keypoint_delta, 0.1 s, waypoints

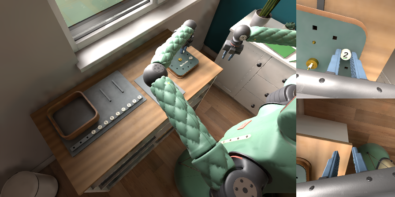R 552 878 805, 0 100 0, 92 0 -40, 30. L 271 926 911, -1 100 0, 75 0 66, 23. Base. Camera 968, 1 88 48, 100 -1 0

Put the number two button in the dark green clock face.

R500500500500500500500500500 L500501501508500504493500492 B500501500
